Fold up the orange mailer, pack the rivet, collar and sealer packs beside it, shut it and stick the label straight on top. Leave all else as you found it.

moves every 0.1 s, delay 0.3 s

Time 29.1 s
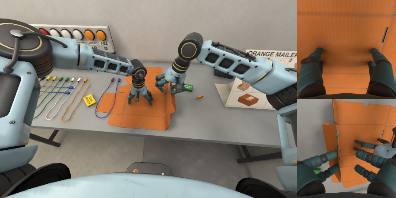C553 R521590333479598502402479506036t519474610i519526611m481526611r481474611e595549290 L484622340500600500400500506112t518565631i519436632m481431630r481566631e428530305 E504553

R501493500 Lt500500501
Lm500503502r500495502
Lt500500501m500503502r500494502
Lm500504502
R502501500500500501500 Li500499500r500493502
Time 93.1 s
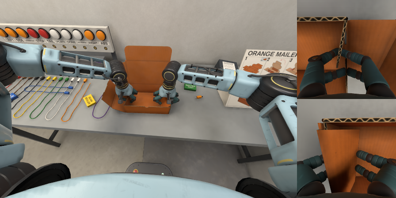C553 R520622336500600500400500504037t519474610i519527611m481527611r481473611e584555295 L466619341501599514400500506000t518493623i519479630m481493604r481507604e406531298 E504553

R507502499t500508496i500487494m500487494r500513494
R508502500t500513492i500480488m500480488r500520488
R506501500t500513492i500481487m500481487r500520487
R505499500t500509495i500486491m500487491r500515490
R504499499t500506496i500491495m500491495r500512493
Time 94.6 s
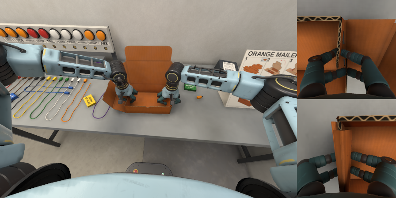C553 R525623336500600500400500504013t519485606i519514606m481514607r481486606e587555294 L466619341501599514400500506000t518492623i519478630m481493604r481507604e406531297 E504553

R493496499t500499500i500500499m500500499r500500499
R492496499t500498500i500502500m500502500r500498500
Rt500497500i500504500m500504500r500497500
Rt500492502i500509502m500509502r500493502
Rt500491503i500510503m500511503r500492503
Rt500492503i500510503m500511503r500492503
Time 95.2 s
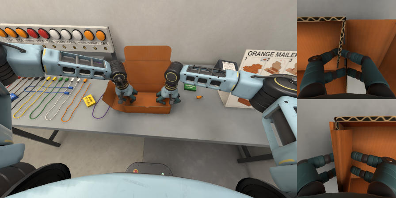C553 R523623336500600500400500504019t519482607i519517607m481517607r481482607e586555294 L466619341501599514400500506000t518492623i519478630m481493604r481507604e406531298 E504553

Rt500497502i500508502m500508502r500494502
Ri500506502m500502501r500498501
Rt500500499m500501500r500499500 L500503500502500500500e499505501
Rm500500499r500500499 L500504500504500500500e497507500
Rt500501500 L500504500505500500500e495509500
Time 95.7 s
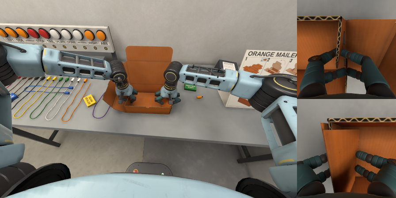C553 R523622336500600500400500504037t519474611i519526610m481526610r481474611e586555294 L466619341501599514400500506000t518492623i519478630m481493604r481507604e407531298 E504553

Ri500504500 L500504500505499500500e496508500
Le498506501
Rt500499500m500501500
Ri500503499r500499501 L500503500501500501500
hold
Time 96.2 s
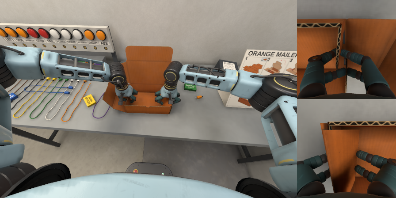C553 R523622336500600500400500504036t519475610i519527611m481526610r481475610e586555295 L466619341502598520400501506000t518492622i519478630m481493604r481507604e404533297 E504553

hold
Rt500501499r500501499
R502502500t500504499i500501500m500500501r500504499
R503503500m500500501
R504503500t500504499i500501500m500499500r500504499
R504502499t500505500i500500501m500500499r500506500
R504501499t500505500m500501500
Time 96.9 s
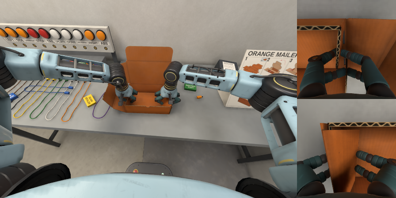C553 R523623336500600500400500504034t519477609i519526611m481526610r481476610e586555294 L466620341502598521400500506000t518492622i519478630m481493604r481507604e404533297 E504553

R504500499t500505500r500505500
R504500499t500499500r500505500
R504500500r500505500
R504500500t500501500m500499500r500501500
R504499500t500507497i500491496m500491496r500507495
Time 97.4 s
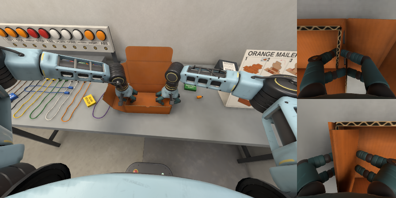C553 R524623336500600500400500504029t519483609i519527612m481526611r481483610e587555294 L466620341502598521400500506000t518492622i519478630m481493604r481507604e404533297 E504553

R503499499t500512493i500482490m500482490r500513489
R503499499t500512490i500478485m500478485r500517485
Rt500508494i500483489m500483489r500513489
Rt500505496i500488492m500488491r500510493
Rt500503497i500490494m500490493r500508496
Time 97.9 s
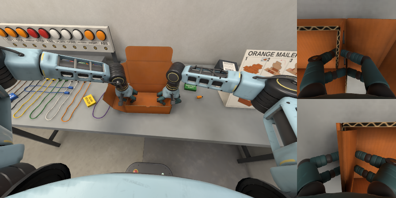C553 R526623336500600500400500504014t519489605i519519609m481519608r481490605e588555293 L466620341502598521400500506000t518492622i519478630m481493604r481507604e404533297 E504553

hold
Ri500490493
Rm500489492
Rr500508496
hold
R500501499t500501498i500493495m500493494r500504499
R501504499t500500499i500496497m500496496r500502500
R501507499t500499500i500498498m500497497r500500501
R501509499t500499500i500499498m500498498r500500501
